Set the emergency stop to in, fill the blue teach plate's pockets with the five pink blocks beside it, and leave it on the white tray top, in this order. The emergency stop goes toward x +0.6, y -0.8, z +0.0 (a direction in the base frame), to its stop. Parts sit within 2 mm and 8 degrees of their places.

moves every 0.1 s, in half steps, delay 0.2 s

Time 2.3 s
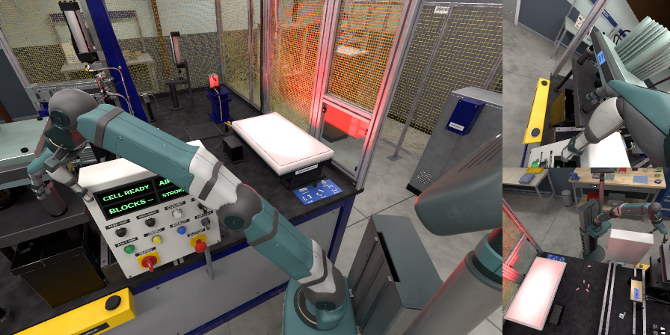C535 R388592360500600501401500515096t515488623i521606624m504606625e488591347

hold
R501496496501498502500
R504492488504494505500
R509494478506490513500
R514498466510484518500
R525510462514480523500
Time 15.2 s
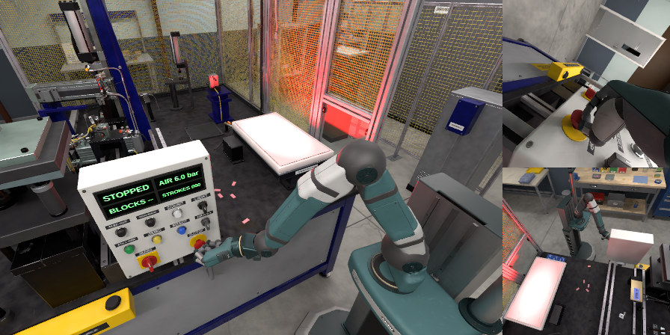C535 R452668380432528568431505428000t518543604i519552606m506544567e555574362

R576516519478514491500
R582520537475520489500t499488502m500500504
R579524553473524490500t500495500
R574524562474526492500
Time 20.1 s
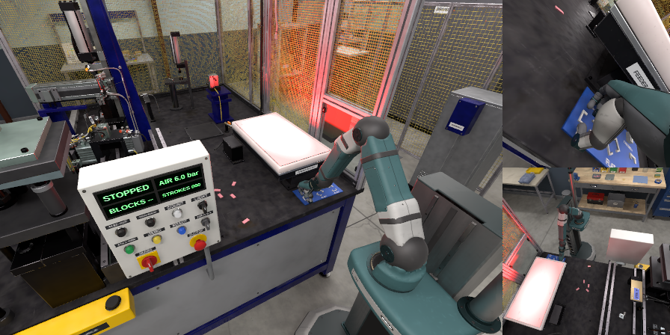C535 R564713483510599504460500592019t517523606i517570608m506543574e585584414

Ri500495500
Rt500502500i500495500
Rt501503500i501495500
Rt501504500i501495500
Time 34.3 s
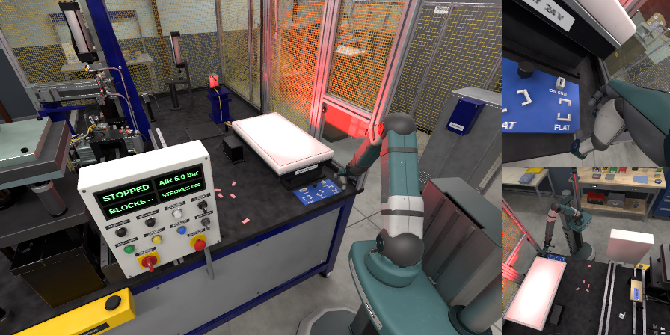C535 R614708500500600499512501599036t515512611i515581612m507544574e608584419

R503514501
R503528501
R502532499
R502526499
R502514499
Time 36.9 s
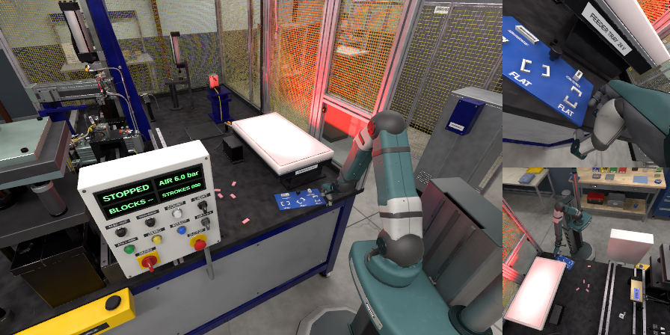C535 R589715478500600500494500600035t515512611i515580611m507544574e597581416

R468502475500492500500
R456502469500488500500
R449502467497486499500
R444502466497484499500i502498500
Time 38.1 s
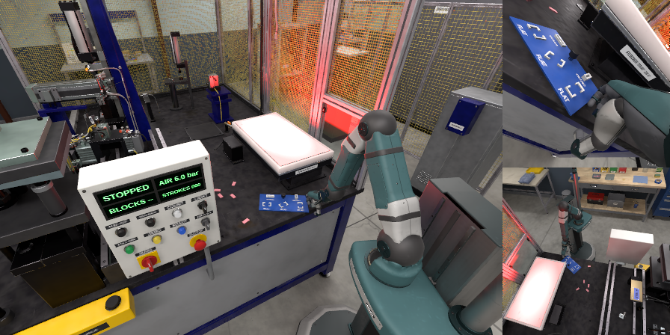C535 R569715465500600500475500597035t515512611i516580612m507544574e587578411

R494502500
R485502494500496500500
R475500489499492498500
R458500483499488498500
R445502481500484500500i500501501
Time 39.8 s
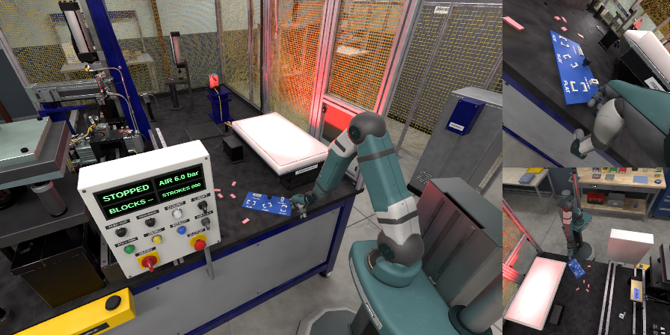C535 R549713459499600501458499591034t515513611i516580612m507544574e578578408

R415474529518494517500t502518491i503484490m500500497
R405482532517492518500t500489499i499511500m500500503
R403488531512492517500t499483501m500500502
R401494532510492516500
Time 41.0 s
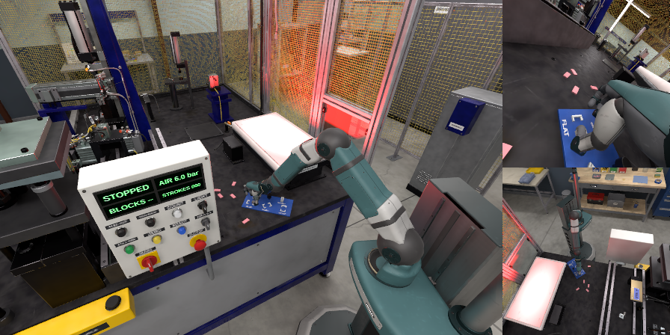C535 R491708478481598505447486584028t516517607i516576608m507544574e557592411

R432508525487498492500
R457508517492500496500
R479504507
R492500501500500500500
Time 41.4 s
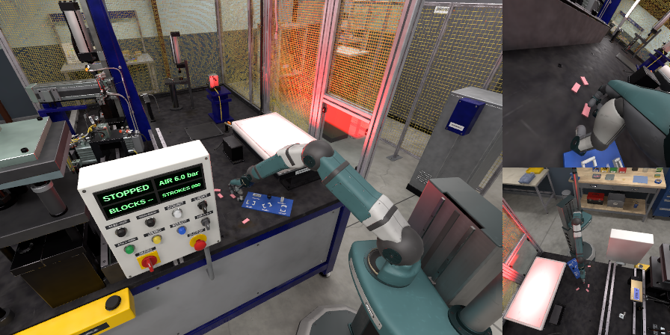C535 R475709484489599493445500584028t516517607i516576608m507544574e549604414

hold
hold
R497506516
R491512530500502500500
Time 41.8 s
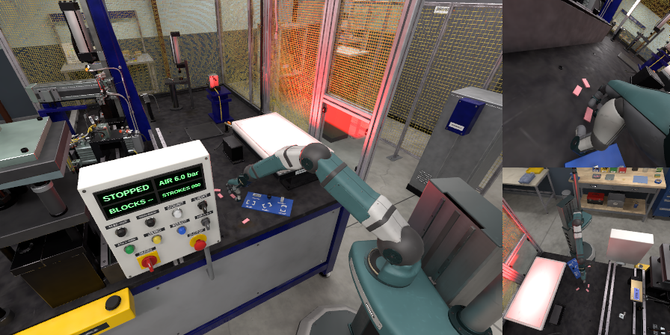C535 R473710484489599492445501584028t516517607i516576608m507544574e548606415

R491522535
R493526530500502500500
R497524516
R500518506
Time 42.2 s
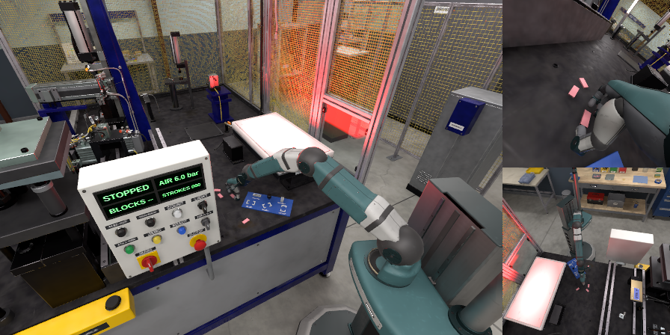C535 R471713490489599492446501584028t516517607i516576608m507544574e546612417

R501510502
hold
hold
R500502500
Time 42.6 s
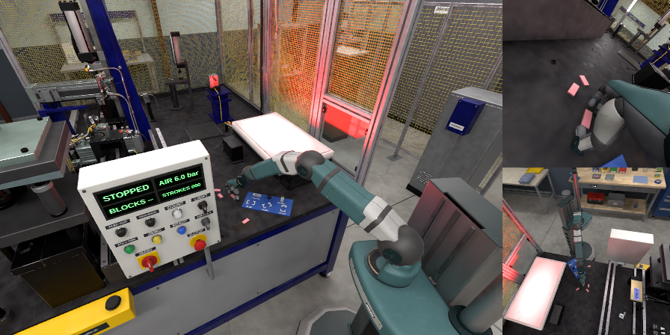C535 R471716491489599492446501584028t516517607i516576608m507544574e546616419

R500500500i499501500
hold
hold
Rt501505500i501495500
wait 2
Rt500503500i500495500
Ri500495500
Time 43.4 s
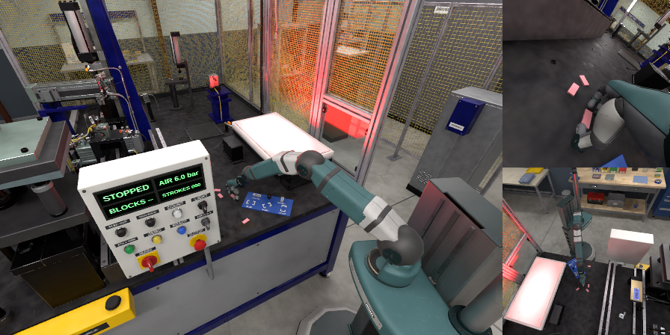C535 R471716491489599492446501584022t517521607i517572608m507544574e546616419

Rt500499500i501495500
Rt499496500i500498500
Rt500501499m500500499
Rt500502499i500500499m500500497
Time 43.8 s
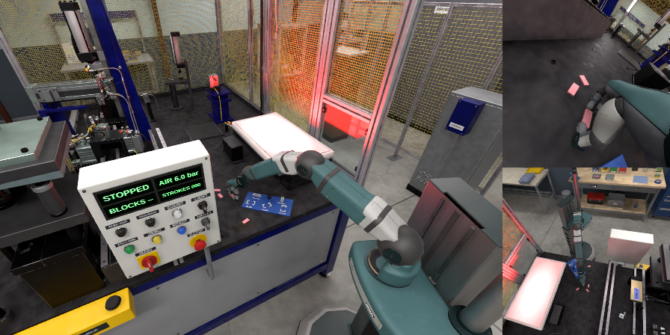C535 R471716491489599492446501584019t517522607i517567608m507544574e546616419

Ri500499499
Rt500502500m500500497
Ri500498500
R500500500499502503500
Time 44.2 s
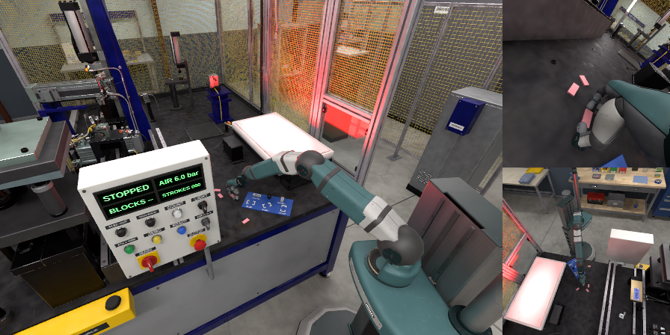C535 R471716491489599492446501584018t517523606i517567607m507544571e546616419

R500500500500506506500m500500499
R502500499499512511500
R504502499497518516500
R503502501494522521500
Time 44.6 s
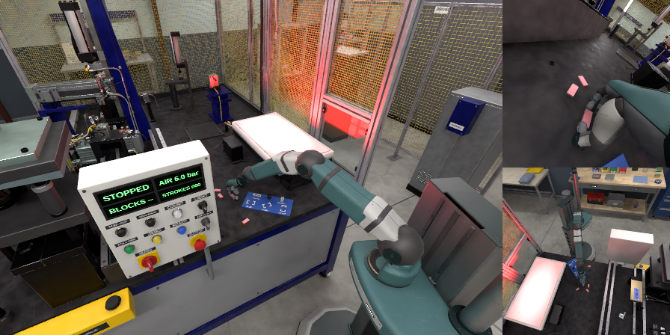C535 R471716491486599492449499586017t517524606i517568608m507544570e546616419

R503502501495524523500
R502502499495524523500
R502502499494524525500
R502502499494524525500
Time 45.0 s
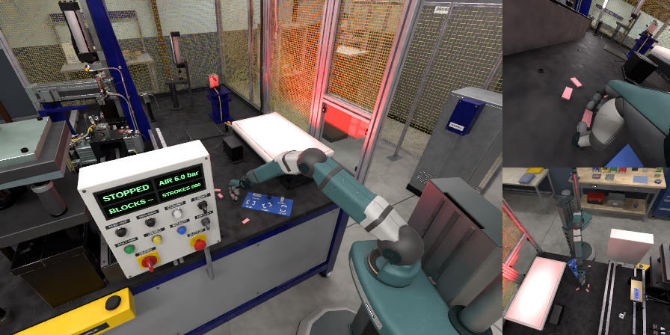C535 R471716492469595493464496593017t517524606i517568608m507544569e547614419

R502504499494522525500
R503504501494522525500
R503504501492522526500
R502504499492520526500
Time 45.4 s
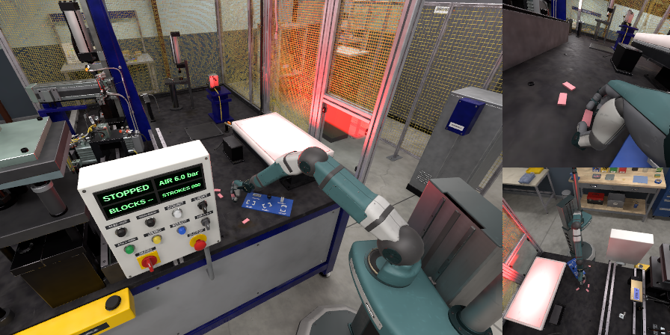C535 R471715492451587495482495598017t517524606i517568608m507544569e547612419

R502504499494520525500
R502502499495516523500
R500502500495512516500
R500502500497506510500
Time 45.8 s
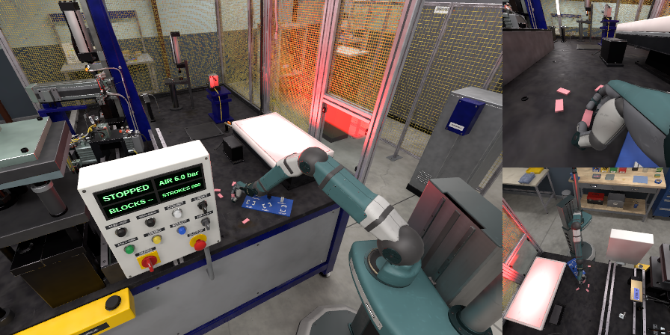C535 R470715492435576499497499600017t517524606i517567608m507544569e548613419

R500502500
hold
hold
R500496500
R501492497502498499500
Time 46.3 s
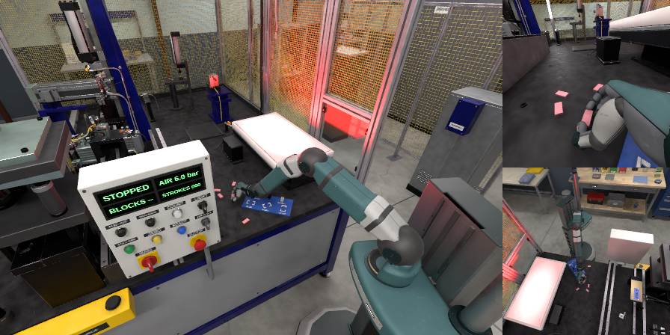C535 R470715492431572501502500600017t517524607i517567608m507544569e547613419

R503488495505496496500
R505486490508492493500
R511484483513486487500
R515484476517482482500
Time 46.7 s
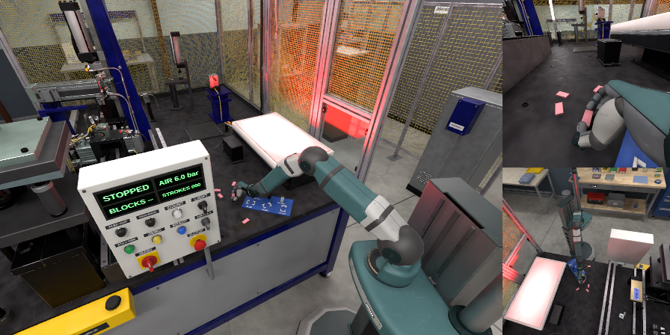C535 R471713491432574501499498600017t517524607i517567608m507544569e548612419

R516482473519480481500
R516484471521478480500
R517488469522478478500
R517488469522476478500
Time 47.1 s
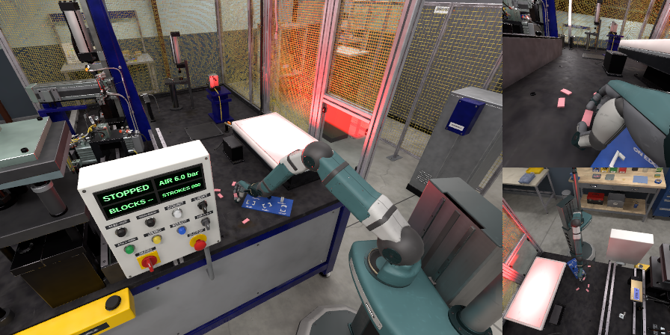C535 R475710486442581503485486598017t517524607i517567608m507544569e549606416

R519488468522478478500
R519490468523478480500
R519492468523478480500
R519494468522478478500
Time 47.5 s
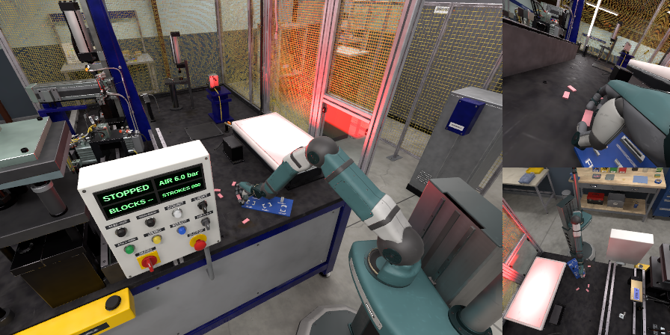C535 R480708480455589509466473590017t517524607i517567608m507544569e551600413

R519494468522478478500
R519496468523478480500
R519498468523478480500
R519500468525478479500
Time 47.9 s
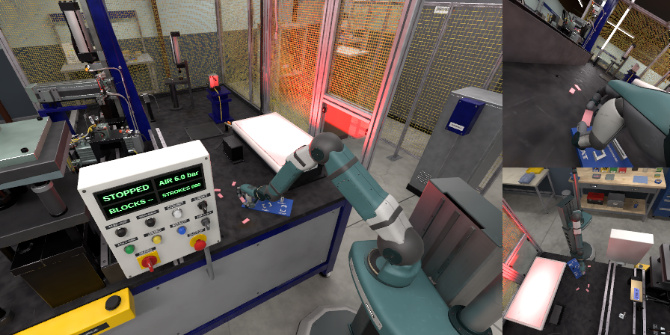C535 R484707474467593518447466577017t517524607i517567608m507544569e553595410

R521502468525478479500
R521502470523478480500
R521502470523478480500
R521506470525478479500
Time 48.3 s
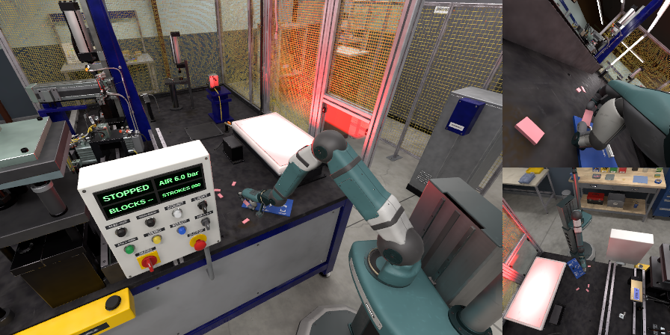C535 R489707468477592531430462560017t517524607i517567608m507544569e554592407

R519506470525478479500
R519506470523480482500
R519506470523480482500
R519508470525480481500
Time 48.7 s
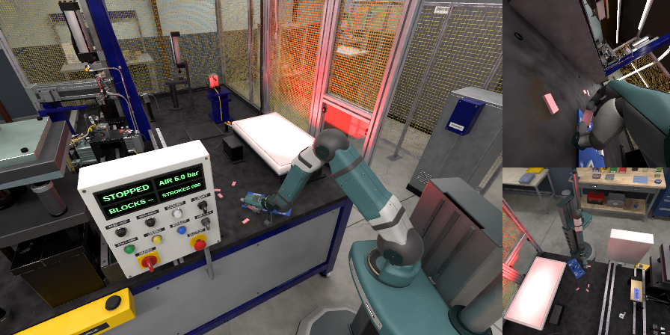C535 R494707462485588545416465541017t517524607i517567608m507544569e554590405

R519510470525478481500
R519510470525480481500
R518508473525480481500
R518508473527480480500
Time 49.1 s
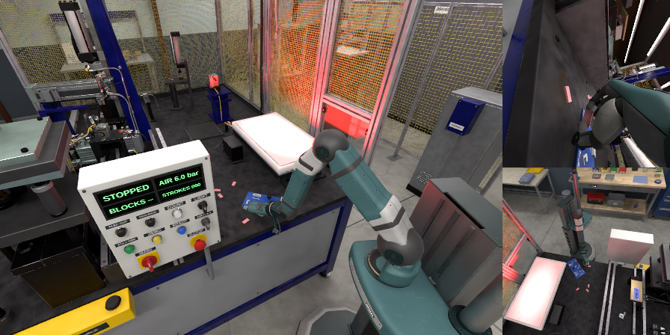C535 R499709456489580559407471521017t517524607i517567608m507544569e553589404

R518510473527480480500
R518512473525480481500
R517512475524482483500
R516510478522484484500
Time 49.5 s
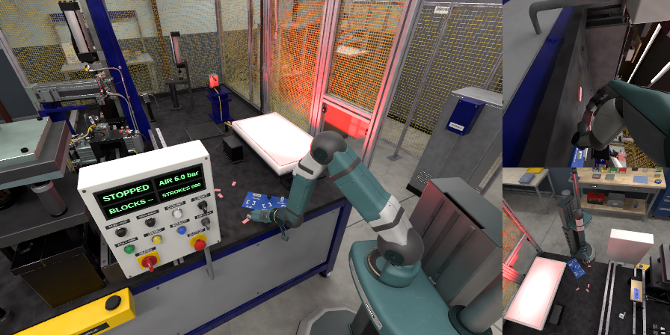C535 R503710451489568572402483502017t517524607i517567608m507544569e551590403

R511512483515488489500
R507512489510492492500
hold
hold
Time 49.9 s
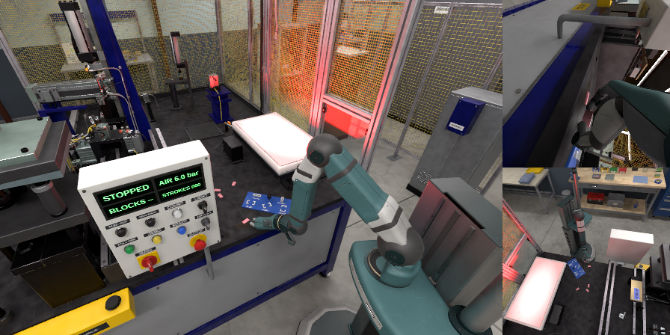C535 R505712447488559580401493490017t517524607i517567608m507544569e549592403

hold
R500504500
R500508500499500498500
R500510500501498497500
R500508500501498497500
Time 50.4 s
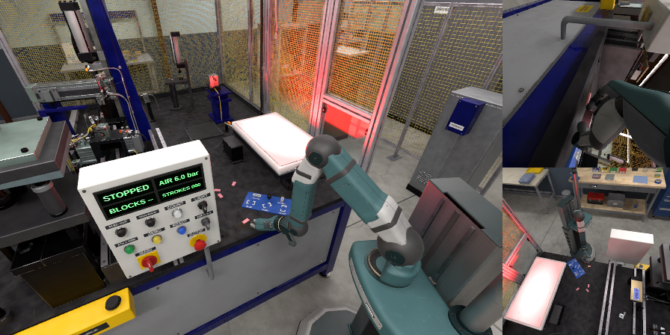C535 R506713446488558581401494489017t517524607i517567608m507544569e548593403

hold
hold
hold
Rt501500500i500499499
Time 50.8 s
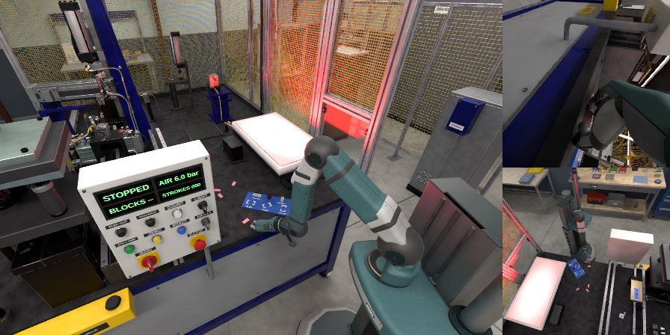C535 R506714446488557581401496488017t515524606i517568608m507544569e548594404

Rt500500501i500499500
Rt500498500i500502500
Rt499495501i499504500
Rt498493501i499508500m500500501
Rt499494501i499508500m500500503
Rt500495500i499506500m500500504
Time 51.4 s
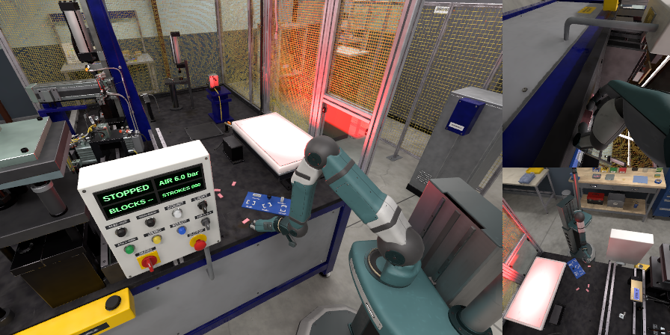C535 R506715446488557581401496488019t515522606i517569608m507544569e548594404

hold
Rt503498500i500499500
Rt504498500m500500501
Rt505499499i500498500
